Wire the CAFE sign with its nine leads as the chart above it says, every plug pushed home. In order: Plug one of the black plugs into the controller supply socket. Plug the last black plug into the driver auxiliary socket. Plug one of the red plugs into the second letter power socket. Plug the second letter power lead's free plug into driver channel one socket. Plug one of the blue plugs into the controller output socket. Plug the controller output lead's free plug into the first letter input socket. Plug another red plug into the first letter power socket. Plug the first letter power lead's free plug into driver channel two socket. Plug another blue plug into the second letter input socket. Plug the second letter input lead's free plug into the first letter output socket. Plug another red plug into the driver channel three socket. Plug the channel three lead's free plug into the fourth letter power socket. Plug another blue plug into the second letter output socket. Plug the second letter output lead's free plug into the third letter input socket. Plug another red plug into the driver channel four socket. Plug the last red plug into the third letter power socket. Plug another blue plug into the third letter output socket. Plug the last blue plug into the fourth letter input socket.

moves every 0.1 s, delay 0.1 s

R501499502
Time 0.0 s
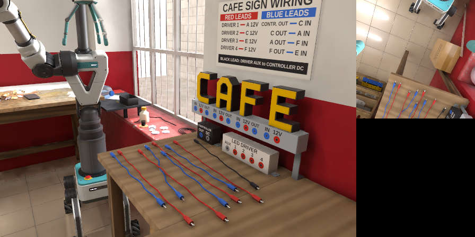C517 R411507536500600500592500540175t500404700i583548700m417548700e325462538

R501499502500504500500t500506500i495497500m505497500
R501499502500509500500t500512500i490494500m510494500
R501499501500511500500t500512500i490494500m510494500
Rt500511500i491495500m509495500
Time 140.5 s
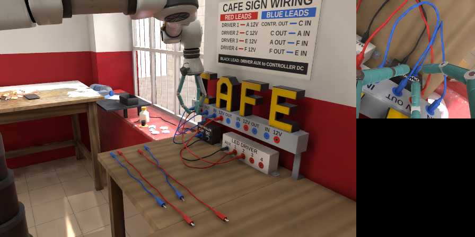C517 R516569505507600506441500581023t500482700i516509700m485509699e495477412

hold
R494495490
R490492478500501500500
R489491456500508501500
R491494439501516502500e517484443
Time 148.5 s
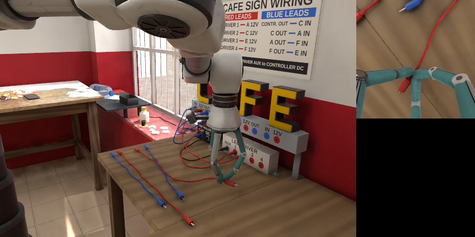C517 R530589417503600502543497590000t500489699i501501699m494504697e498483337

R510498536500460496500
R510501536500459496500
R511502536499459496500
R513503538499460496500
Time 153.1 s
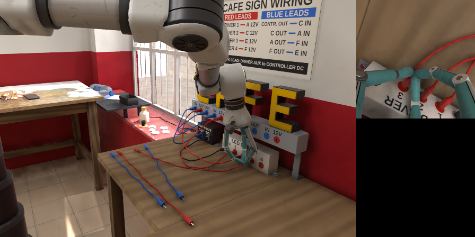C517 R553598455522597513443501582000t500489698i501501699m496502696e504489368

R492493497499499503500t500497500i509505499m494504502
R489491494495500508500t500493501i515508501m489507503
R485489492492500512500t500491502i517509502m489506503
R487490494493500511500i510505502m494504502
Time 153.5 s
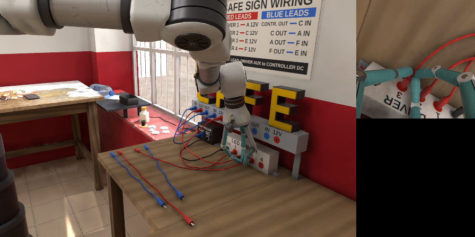C517 R551597453517598511443501582016t500485699i512507699m488507699e504488368

R491494497t500499500i502501500
Rt500501500
Ri498499500
hold
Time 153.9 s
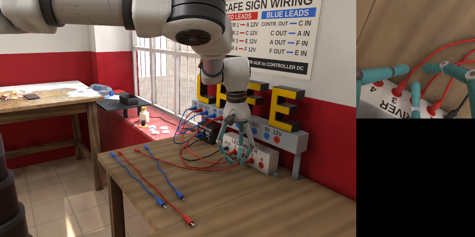C517 R548595452510599507443500582025t500482699i517510699m484509700e504487370

hold
R489493497e500494495
R477487495499497500500e499489487
R457480497498488499500e499483483
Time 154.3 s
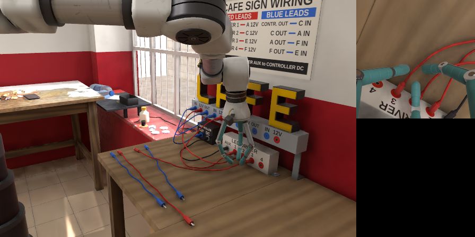C517 R545594451509599506442500582024t500482700i516509700m484509700e504485368

R442477502497478499500
R434480510496469500500
R434482514495464501500
R437486518495461501500
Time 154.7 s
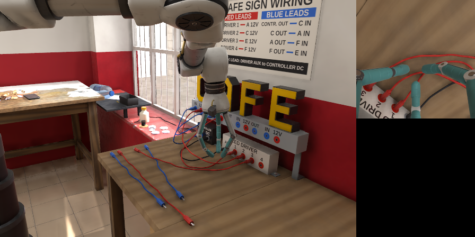C517 R529588452509599506425503566024t500482700i516509700m484509700e504481365

R439488520495460501500e500489516
R442491521496459501500e500490521
R443492522496459501500
R444495522496458502500
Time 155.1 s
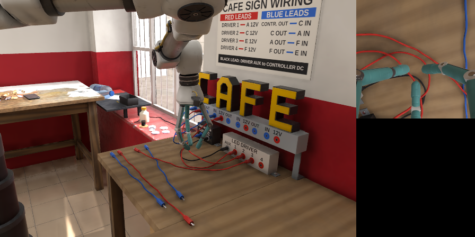C517 R507584459506600504402505519024t500482700i516509700m484509700e504477372

R445496523496458502500
R444498525497459502500
R442501527497459502500e496498539
R440504530498461502500
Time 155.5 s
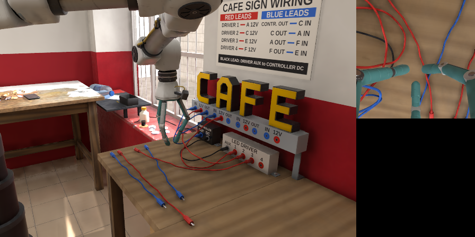C517 R489584467503600501404503472024t500482700i516509700m484509700e503476383

R440508532498463502500
R444514531499470502500
R452520528499477501500
R466523522500486501500
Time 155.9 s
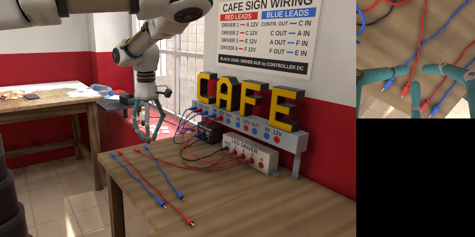C517 R470588477501600500421500439024t500482700i516509700m484509700e500479399

R479523516e493515523
R491519510
R496513505500500500500
R499507502
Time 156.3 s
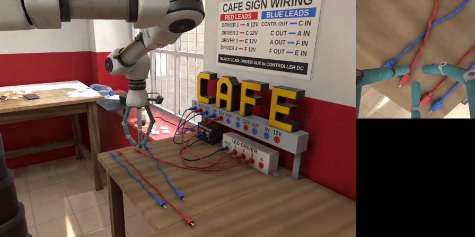C517 R465594481500600500425500434024t500482700i516509700m484509700e498482405

hold
hold
hold
R496505504500499500500
R494511508501498500500
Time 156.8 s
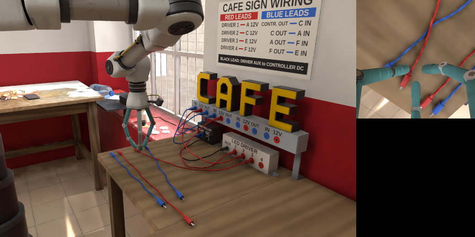C517 R465596482500600500425500434024t500482700i516509700m484509700e498484406

R493515508
R496514505
R498510501500500500500
R498507500
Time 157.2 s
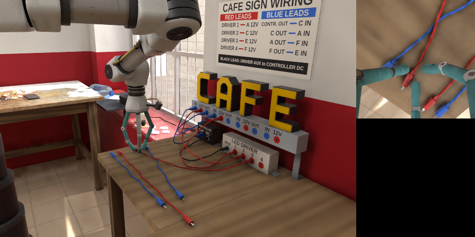C517 R464600484500600500426500433024t500482700i516509700m484509700e497487408

R498504500
hold
hold
Rt500503500i497498500m503498500
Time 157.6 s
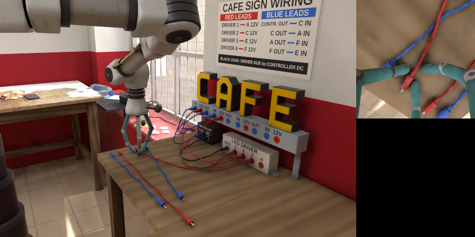C517 R464602484500600500426500433023t500482700i516509700m485509700e497488409

Rt500505500i496497500m505497500
Rt500505500i496497500
Rt500505500i495498500m505497500
Rt500505500i495498500m505497500
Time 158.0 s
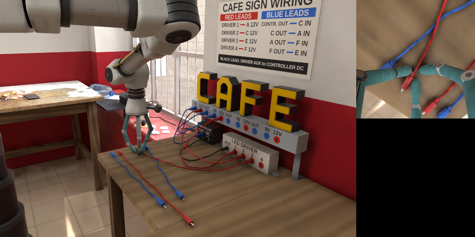C517 R464602484500600500426500433013t500487700i511506700m488507700e497488409

Rt500501500i495498500m500499500
Ri496497500
Rt500499499i495497500
Ri495497500
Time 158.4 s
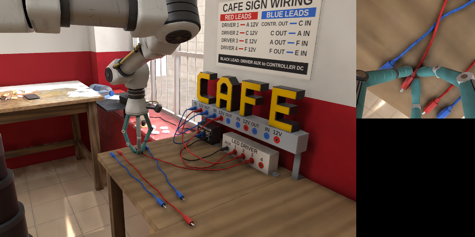C517 R464602484500600500426500433010t500487700i506504700m488507700e497488409

Ri495497500
Ri495497500
Ri495496499
Rt500504499i494496497m506496498
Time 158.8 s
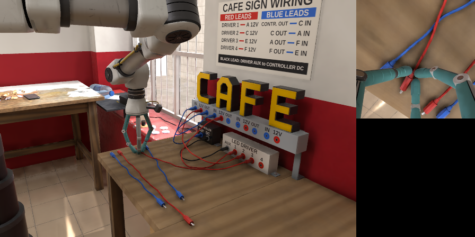C517 R464602484500600500426500433007t500486699i502502700m488507700e497488409

Rt500512496i486491493m515491494
Rt500519493i478487488m523487489
Ri479487489m520489491
Rt500514495i481489490m516491493
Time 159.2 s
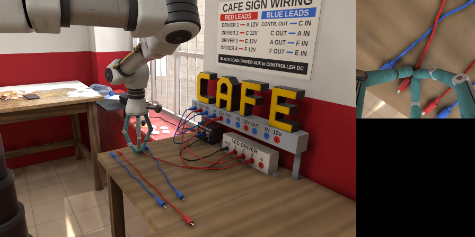C517 R464602484500600500426500433000t500489699i501501699m494503697e497488409

Ri482490491m514492494
Rt500512496i483490492m513493495
hold
hold
R500494500
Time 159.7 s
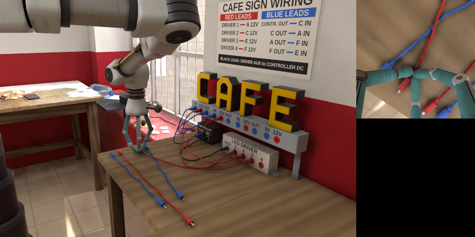C517 R464602484500600500426500433000t500489699i501501699m494503698e497488409

R503485498
R513468491500502500500
R525454482500505500500
R538450473500513499500e513465456
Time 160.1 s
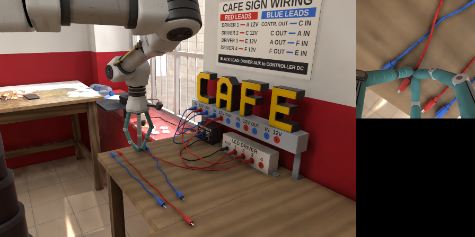C517 R466596482500600500425500434000t500489699i501501699m494503698e499483404

R546454467500520499500
R550461465500527499500
R552467464500531500500
R552473465501534500500
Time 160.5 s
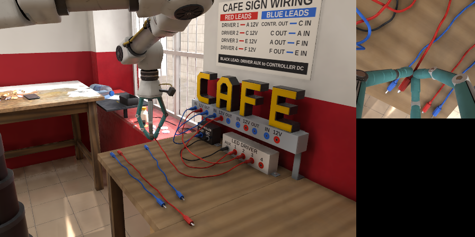C517 R481582472501600501412501452000t500489699i501501699m494503698e503474387

R552477465501535499500e503489451
R551480466500536499500e501491456
R551481467500537499500e499490460
R551484468500538499500e498493462
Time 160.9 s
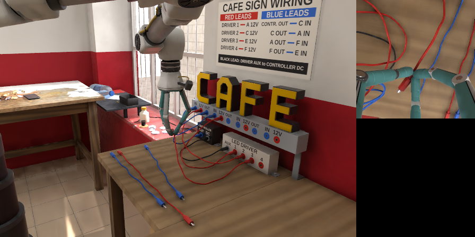C517 R499574460501600502400502490000t500489699i501501699m494503698e503470371

R552485468501538499500
R552487468501537499500
R554487468501537499500
R555489467501536499500e497502474
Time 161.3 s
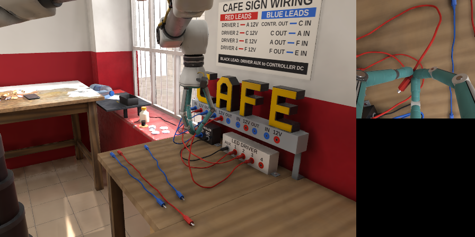C517 R517570450503600502406502533000t500489699i501501699m494503698e502470360

R558491467501535499500e497502478
R561493467501532499500e498503484
R562496469501529500500e499504491
R560499474501523500500e500505498
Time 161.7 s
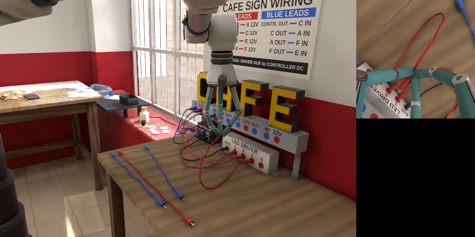C517 R536567439504600502426501567000t500489699i501501699m494503698e501470354

R555502480501516499500e502507505
R544505488e503508510
R533507494
R520506500
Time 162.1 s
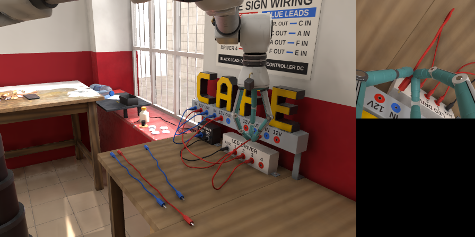C517 R554568432504600503439500579000t500489699i501501699m494503698e502472356

R511505502
hold
hold
hold
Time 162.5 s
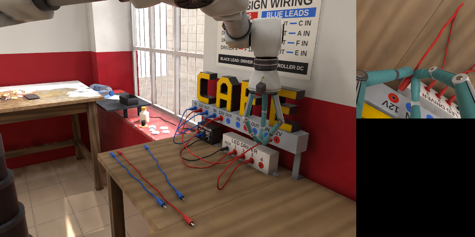C517 R559570432504600503439501579000t500489699i501501699m494503698e503473358

hold
R503498502
R506498504501501500500
R508500506
R507503506
